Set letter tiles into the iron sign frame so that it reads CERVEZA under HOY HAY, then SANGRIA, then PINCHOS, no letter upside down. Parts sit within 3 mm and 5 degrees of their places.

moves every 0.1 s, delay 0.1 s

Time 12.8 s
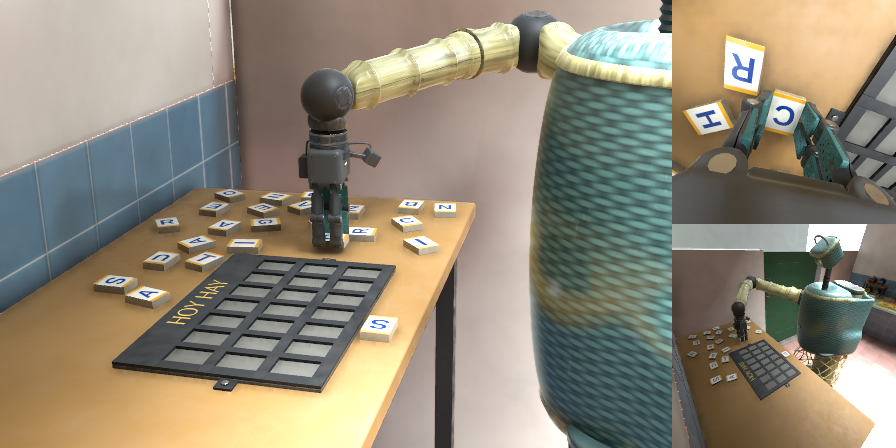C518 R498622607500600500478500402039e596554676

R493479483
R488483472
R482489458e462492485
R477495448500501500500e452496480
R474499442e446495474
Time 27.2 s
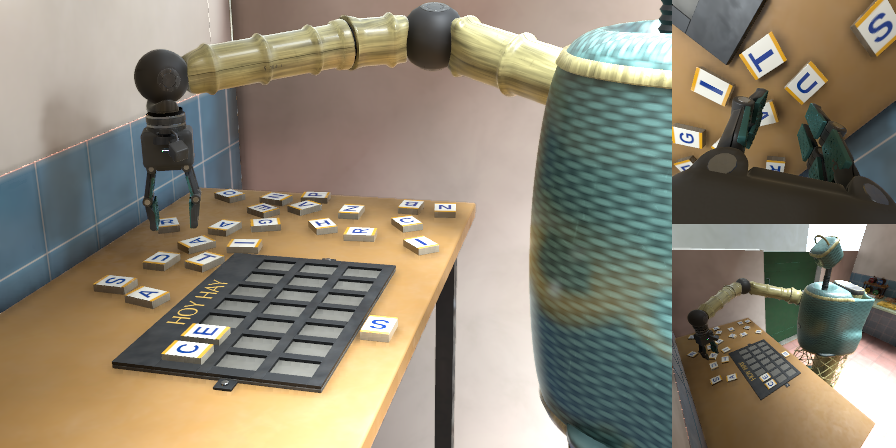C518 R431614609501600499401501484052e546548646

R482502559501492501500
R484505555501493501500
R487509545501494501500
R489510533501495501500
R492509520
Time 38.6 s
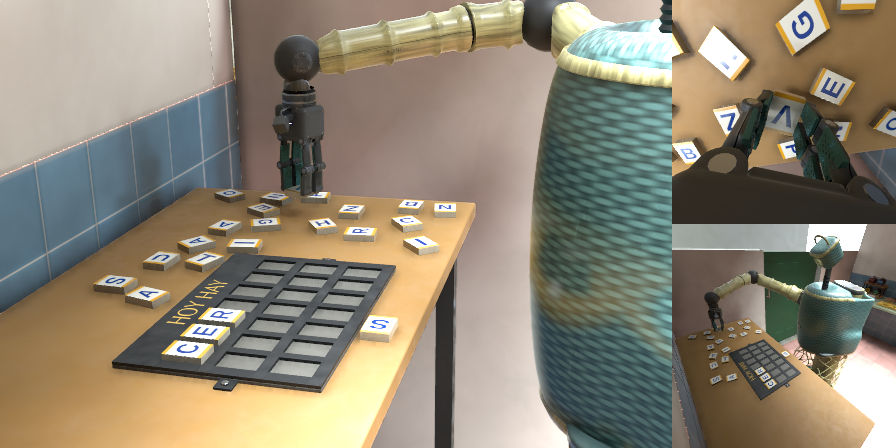C518 R484614654500600500425499566039e602543675

R489499441500469500500
R489500439499469500500
R489500437499468500500
R489500437500468500500
R489501437500468500500e465502486
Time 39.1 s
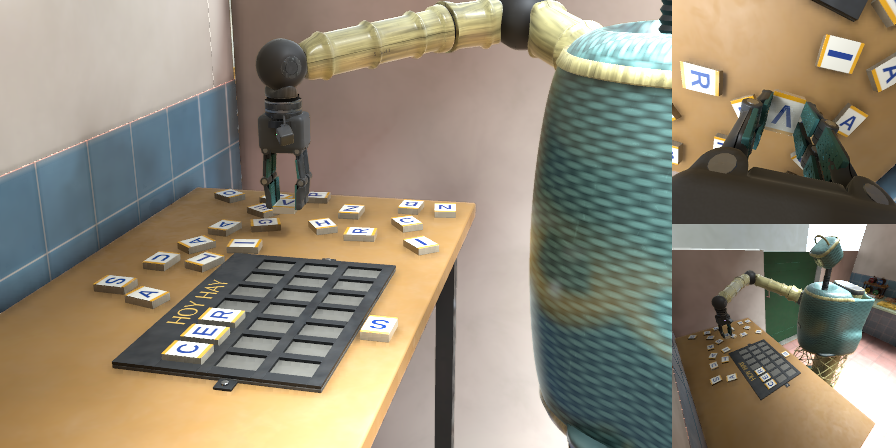C518 R478613623500600500401500515039e588542671

R489500438499468499500
R489500438499468499500
R488499438500468500500
R489500438500468500500
R489500438499469500500e461505476
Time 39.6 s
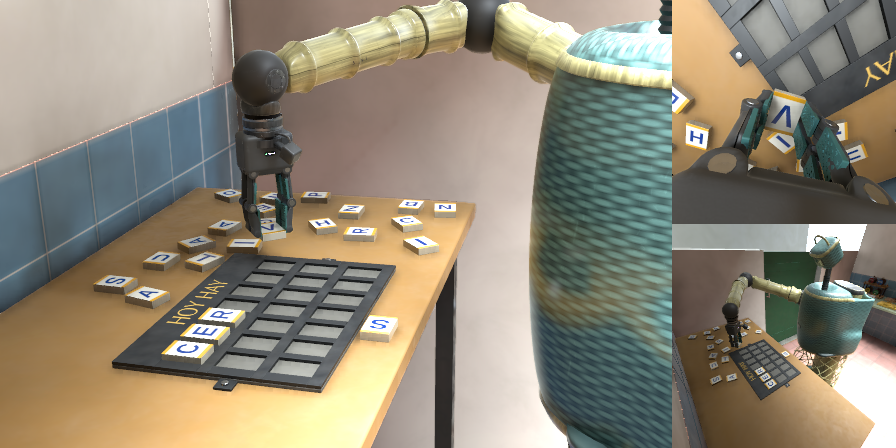C518 R472613588500600501411501455039e568542661

R489501438499469500500
R489502440500469500500
R490504443500471500500
R491507449499474500500
R493510462499480501500
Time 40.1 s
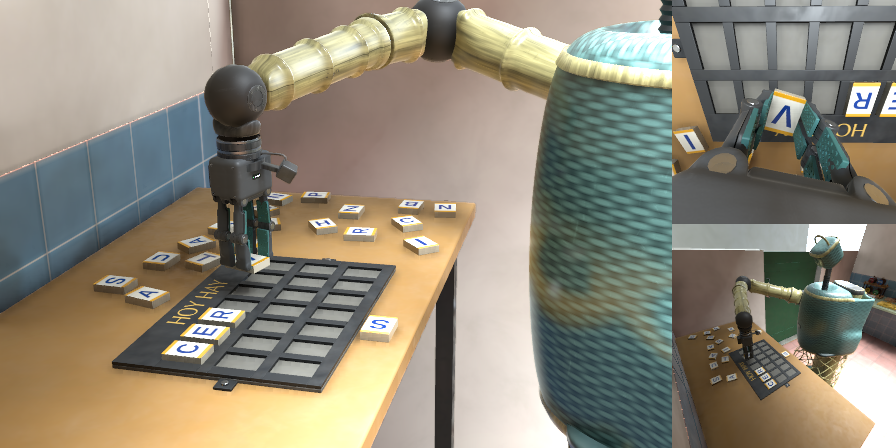C518 R467614555501600501450501413039e546544645

R495511474500486501500
R498508485500492500500
R499505493
R500503498499499500500
R500501500
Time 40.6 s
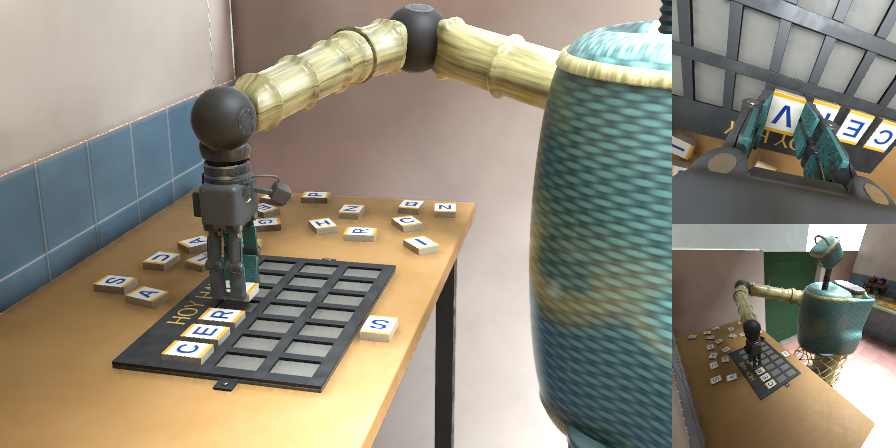C518 R465619542500600500472501404039e537547637

hold
hold
hold
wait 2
R501500501
hold
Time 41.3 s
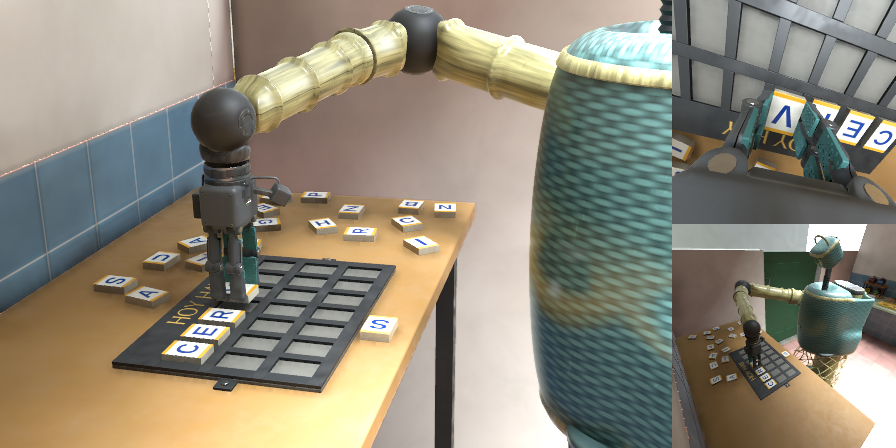C518 R465619542500600500472500404039e537547637

hold
hold
R499503499
R499506499
R500507499
R500507500
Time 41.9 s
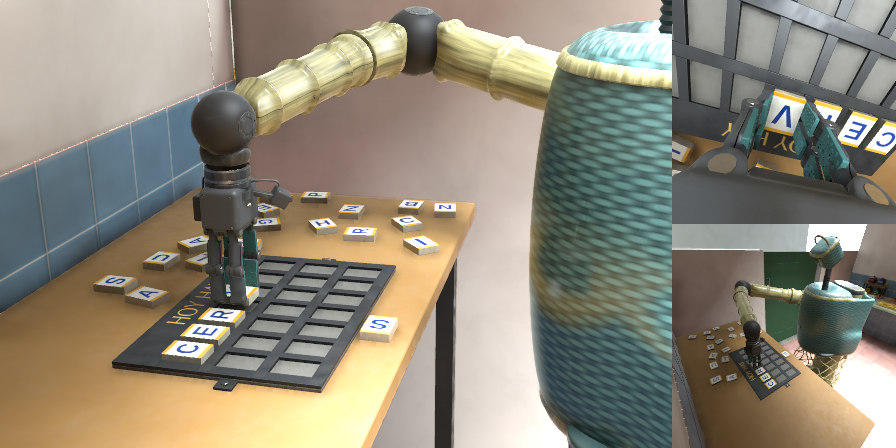C518 R465621542500600500472500404039e537548637

R500506500
R500505500
hold
hold
hold
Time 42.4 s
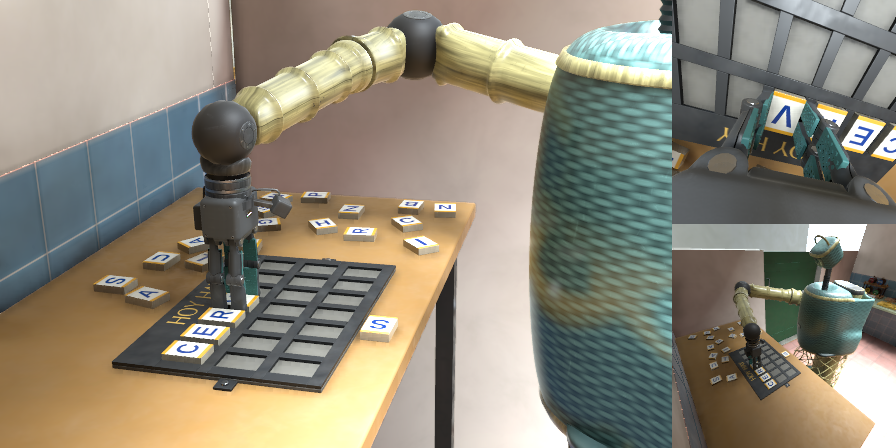C518 R465623542500600500472500404039e537550637

R500500499500500500510
R500500499500500500504
R500498500
R500494500
R500489501e502498502
R500484503
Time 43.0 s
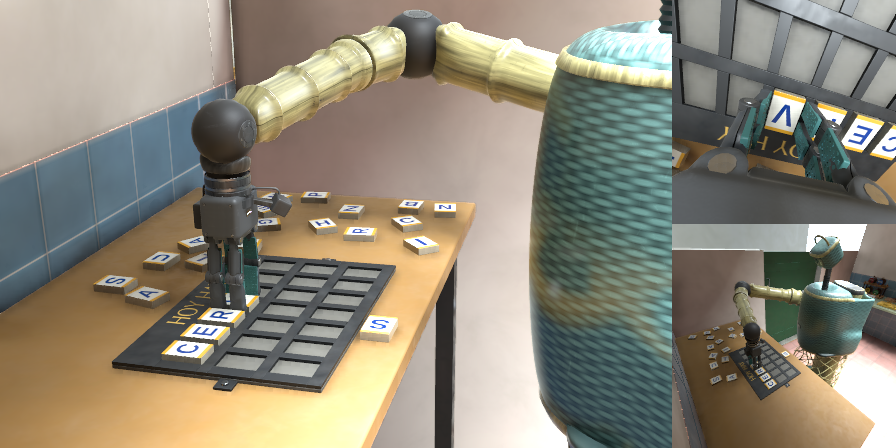C518 R464622542500600500472500404043e537549637

R500482512501502500500
R501483524501504500500
R501487539500506500509
R501493553499507500500
R501497563500508500500
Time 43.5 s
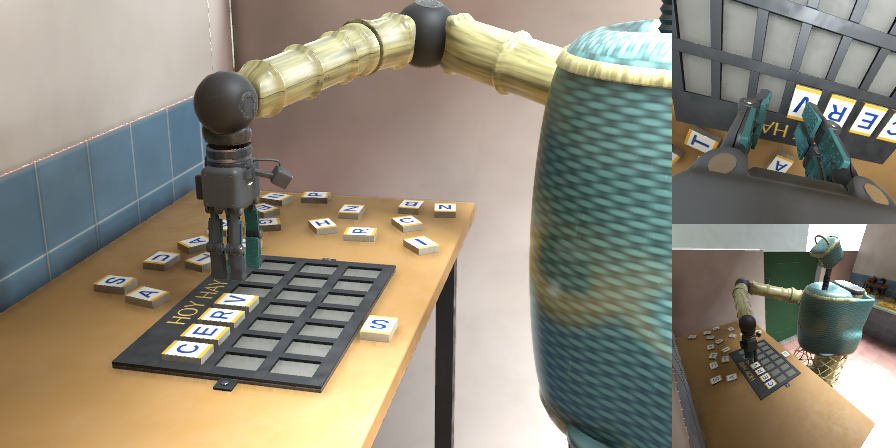C518 R465614555500600500466500406052e547545646

R501499567500509500500
R501499567500510500500e535506528
R501500567500510500500e533508525
R500500568501509500500
R500499568501509500500
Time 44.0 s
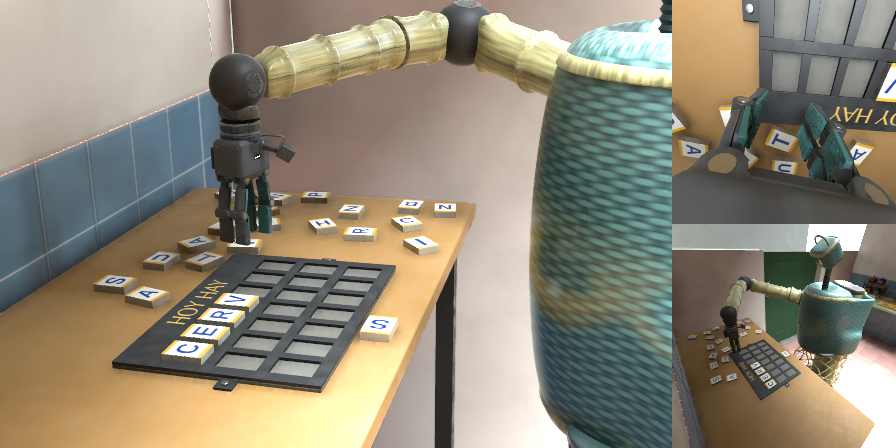C518 R465614588500600499452499413052e562548659

R501499567501509500500
R501499568501510500500
R500500569500510500500
R500500567500509500500e521507511
R501502564501509500500e517507509
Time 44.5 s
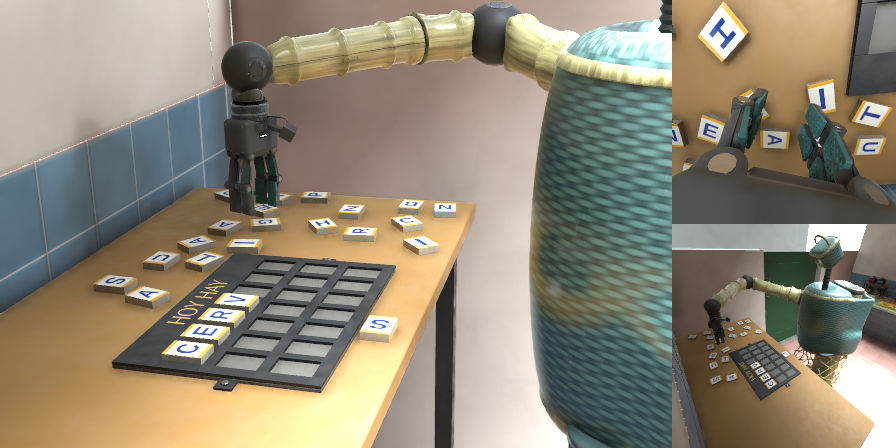C518 R465614626500600499437500423052e578549668

R500506558501508501500e513507507
R500509548501507501500e508507505
R500511536501505500500
R499510522501503500500
R499507511
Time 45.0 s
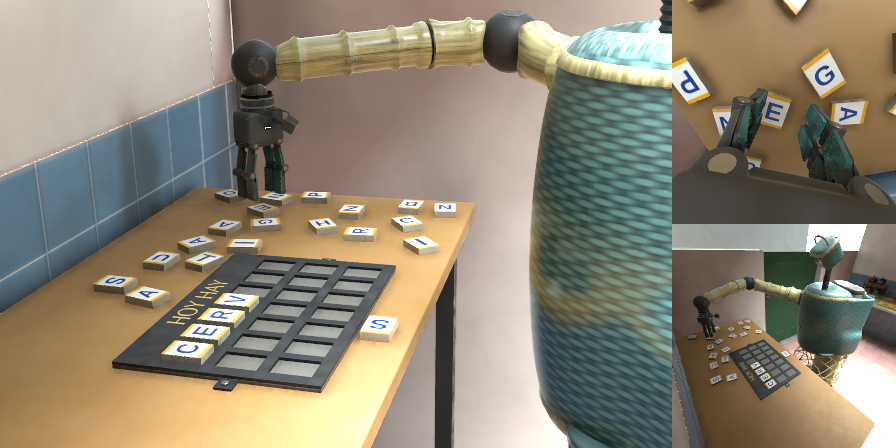C518 R466617655500600499427500432052e585553672

R500503504
R500501500
hold
hold
hold
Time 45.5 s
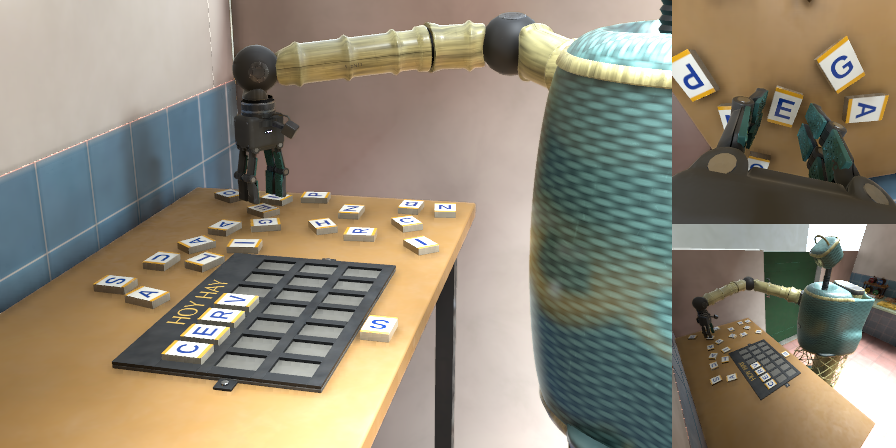C518 R465620658500600500426500433052e585554672

hold
hold
hold
R500499499
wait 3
R500504500500501500500
R499509501
R499512501
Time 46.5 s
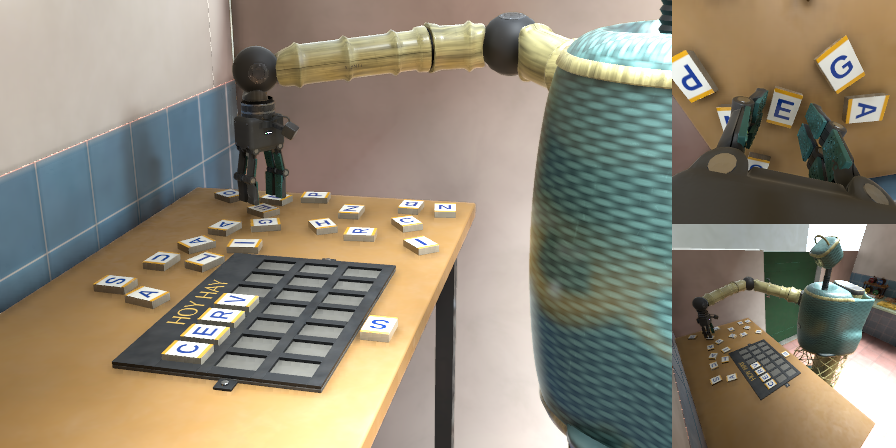C518 R465621658500600500425500434052e585554672

R500512500
R500509499
R500506500500500500481
hold
hold
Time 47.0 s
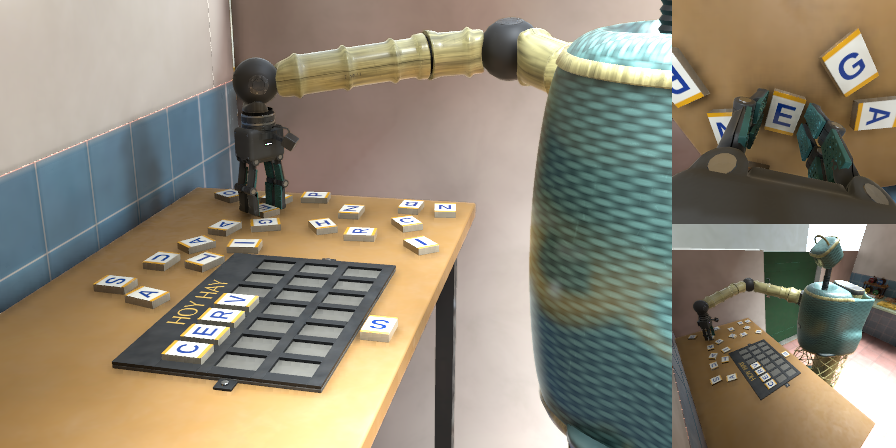C518 R465626658500600500425500434042e584557672

hold
R500499499
R500495499
R500489499
R500482498500501500500
R500478495500504500500
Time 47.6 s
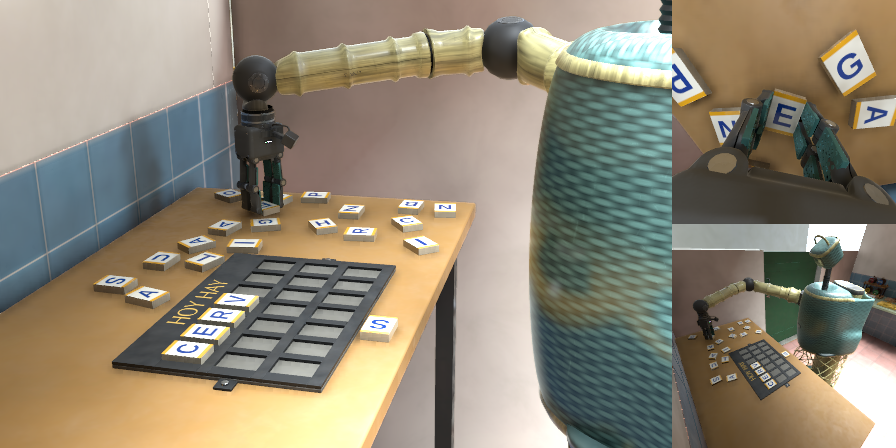C518 R465623658500600500425500434039e585555672

R500477486500510500500
R501480477500516500500
R501488466500523500500e496492497
R501495459500529500500e493494496
R501499454500532500500e491493495
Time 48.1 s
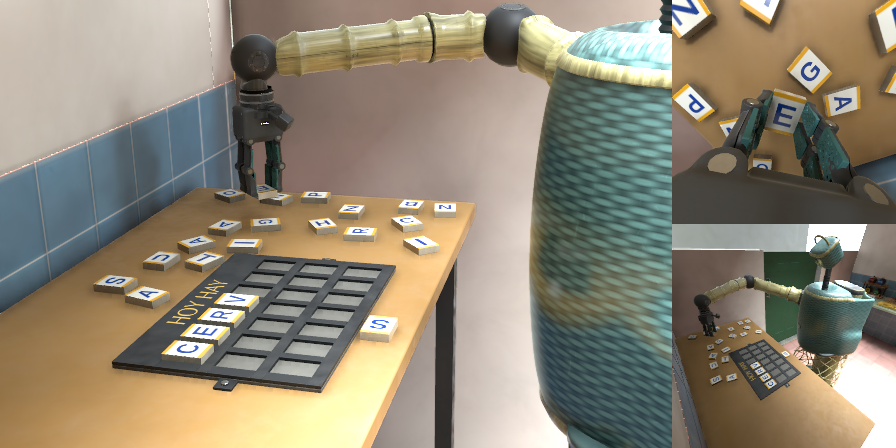C518 R466613649500600500411500454039e584550671

R501499452499534500500
R502500451499535500500
R502500451499535500500
R501500451500535500500
R501500452500535500500
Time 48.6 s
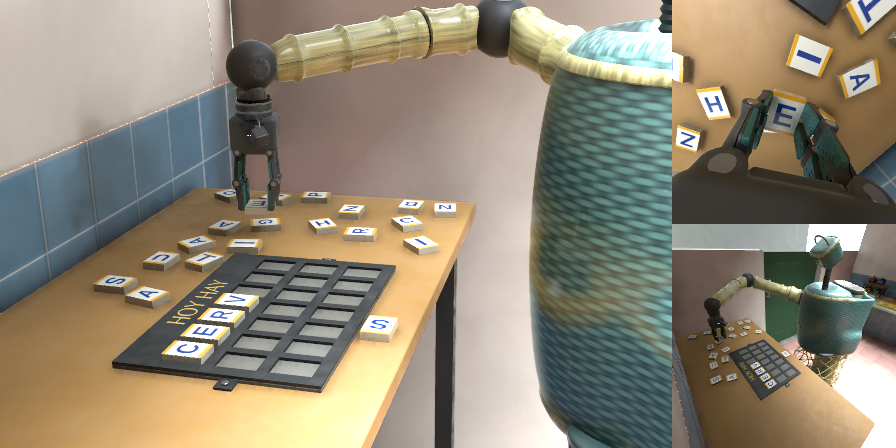C518 R467613620500600500402500522039e576543666

R501500452499534500500e483492489
R502499452499535500500
R502500451499535500500
R501500451500535500500
R501500452500535500500
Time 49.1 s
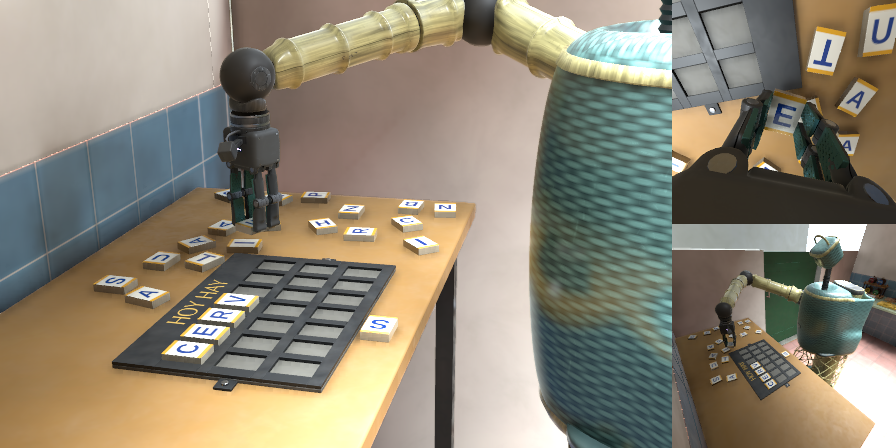C518 R467613596500600500431500573039e568538660

R502500452499535500500
R502500452499535500500e478489480
R501501453500534500500e477489478
R501504456500532500500e478489478
R501507461500528501500
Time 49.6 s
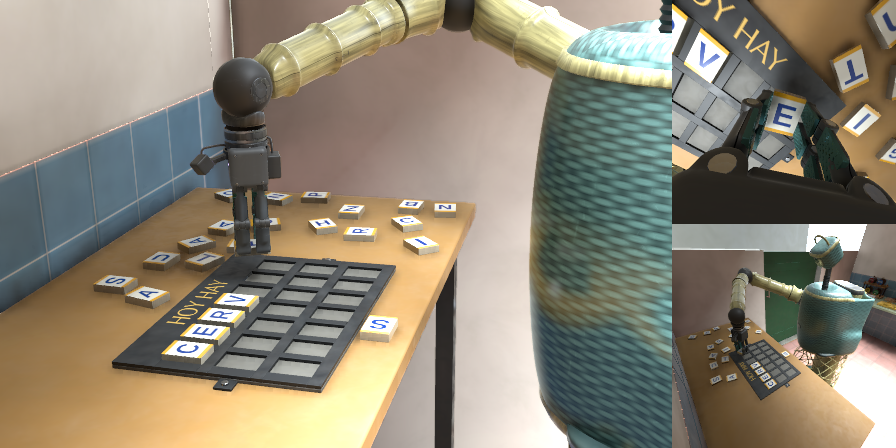C518 R468614570500600500490500599039e556530648

R501509471500522501500
R501510479499516500500
R500509488499509500500
R500506495500504500500
hold
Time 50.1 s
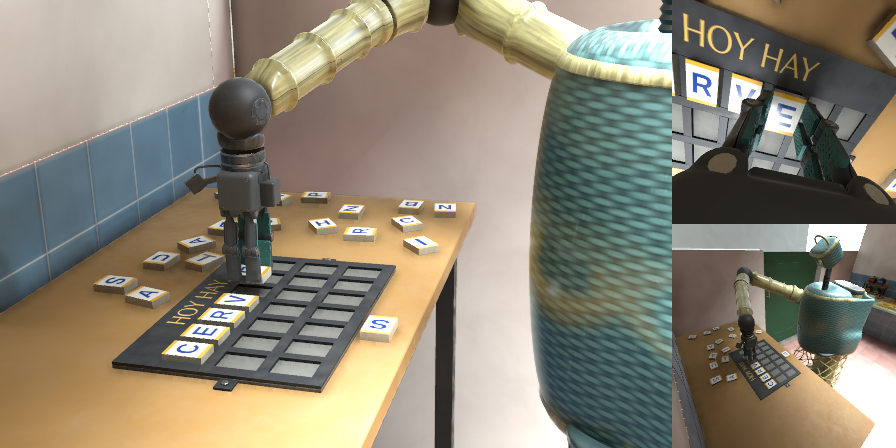C518 R469618555500600500527500596039e548527640

hold
R500500500
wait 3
R501503499
R501506499
R500508500
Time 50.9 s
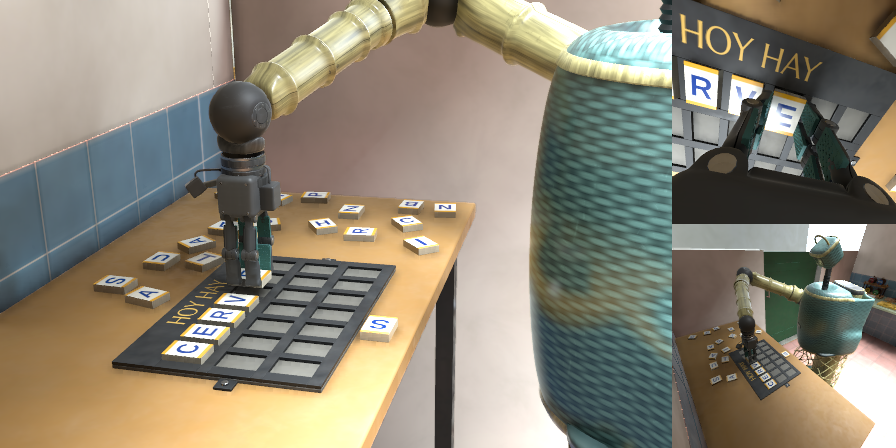C518 R469620555500600500528500596039e547528640

R500508500
R500507500
R500505499
hold
hold
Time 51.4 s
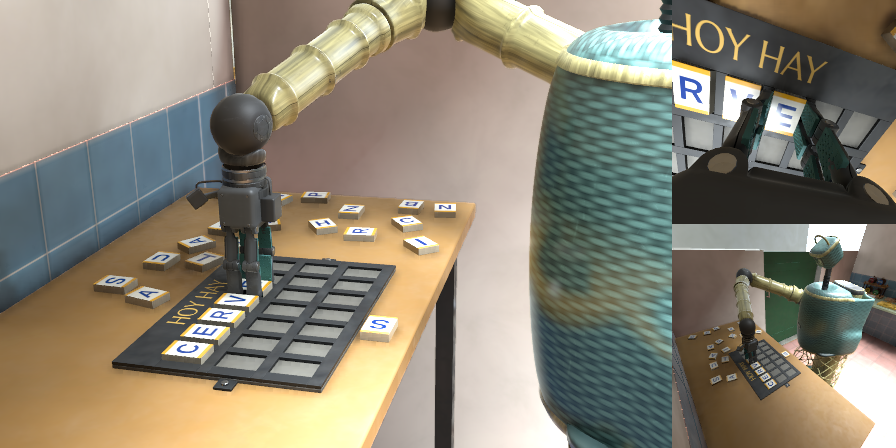C518 R469624555500600500528500596039e546530640

hold
R500500500500500500510
R500500500500500500504
R500498500
R500494499
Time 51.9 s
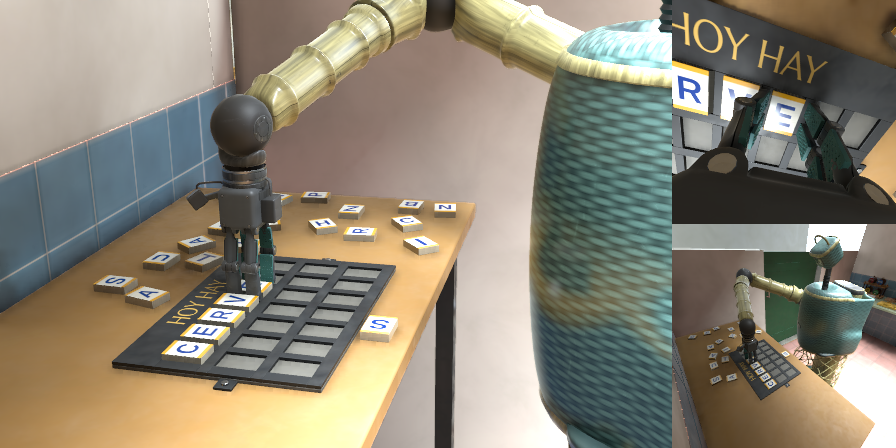C518 R469624555500600500528500596042e546530640

R501488501
R502482503
R504481510
R508482520
R513487533500500500523e528499523
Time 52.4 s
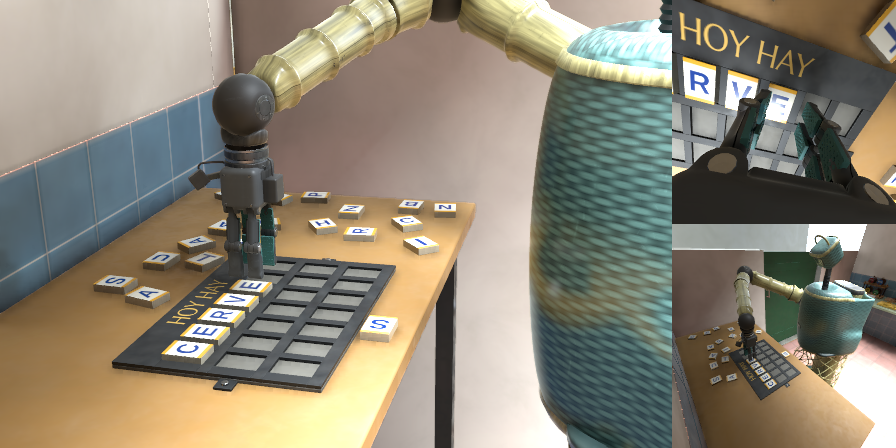C518 R471615560500600500527500596043e552525643

R518493545
R522498552
R523499555
R523499556500499500500
R523499558e548508529
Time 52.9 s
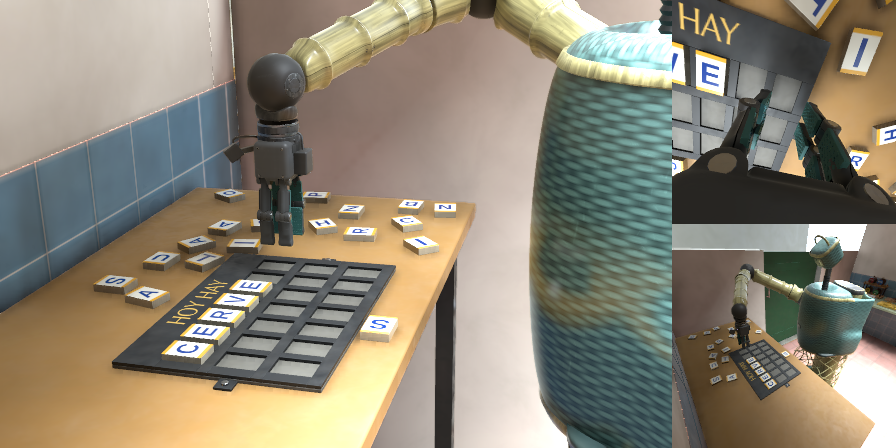C518 R481613584500600500527500596044e570526656

R524500558e547510526
R523501557500500499500e546509522
R523500557e546508519
R523499556e544508516
R523500556501499500500e544508514
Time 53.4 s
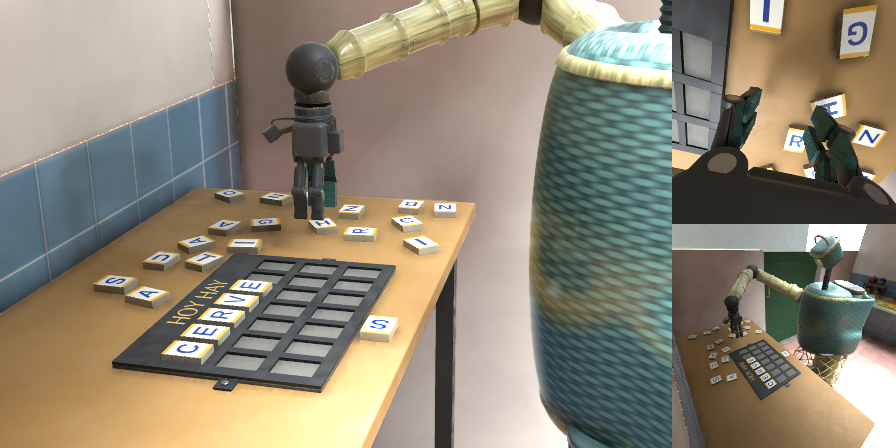C518 R495613619500600499527501596066e601532672

R523501557e542510512
R521502554e539511510
R520506549
R516509540
R512510530
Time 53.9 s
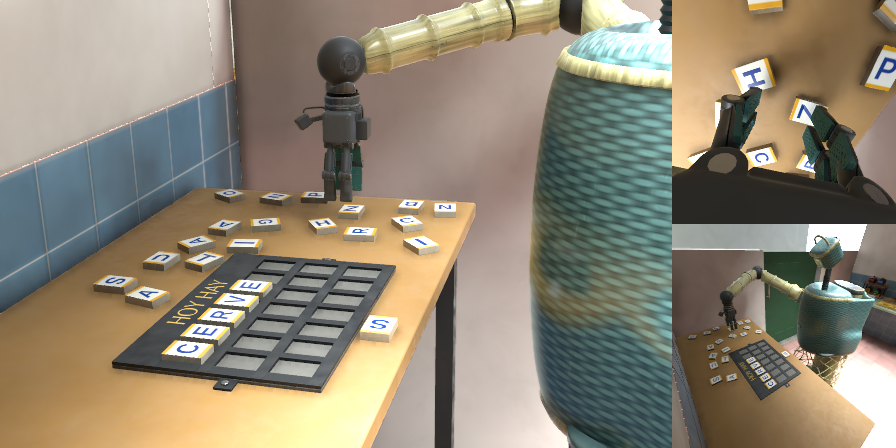C518 R505615646499600500526500597066e619537677

R507510519
R503508509
R501504503
hold
hold
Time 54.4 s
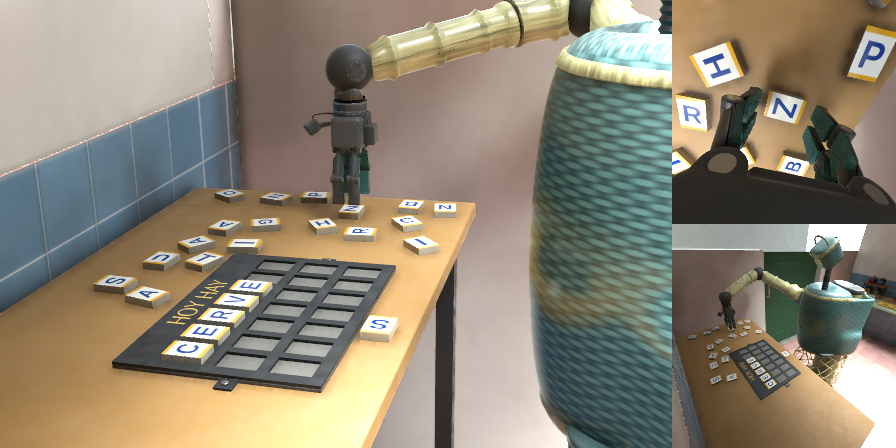C518 R508619653500600500526500597066e624540678

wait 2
R500504500500499500500
R500509500
R499512500
R499513500
R500510499
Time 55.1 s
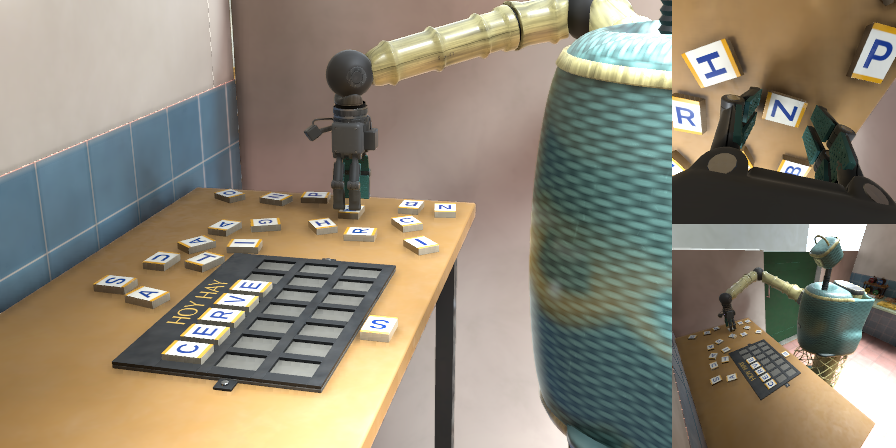C518 R508623653500600500525500597066e624541678

R500506499500500500482
hold
hold
hold
R500499500
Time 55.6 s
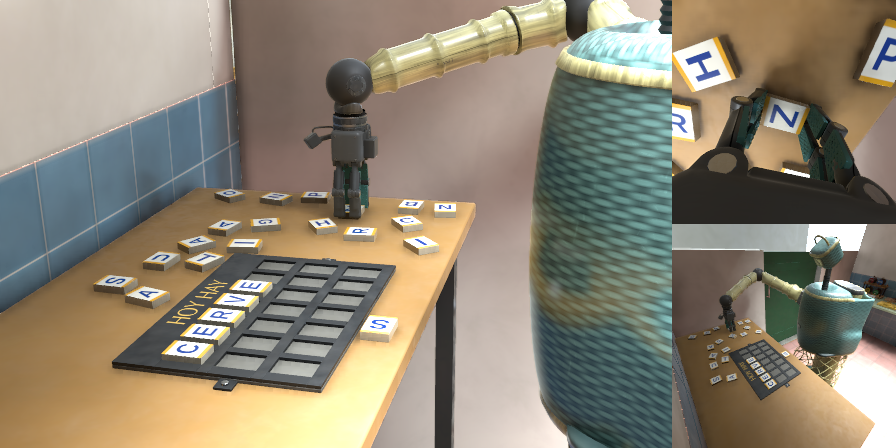C518 R508626653500600500525500597054e623542678

R500495500
R500490499
R499483497500499500500e501496499
R498478493500497500500e500495499
R493478484500492500500
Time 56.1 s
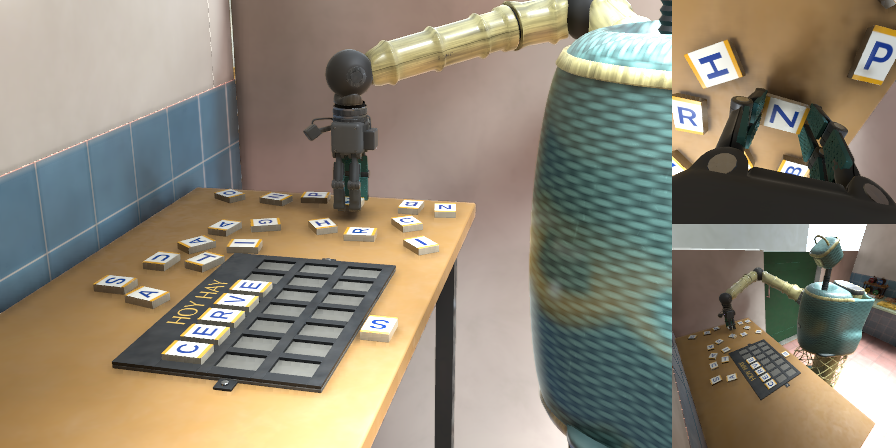C518 R507619652499600500523500597054e624540678

R489482474500486499500
R483489461500479499500
R479495451500475500500
R477499445500472500500
R476499443500470500500e457498491
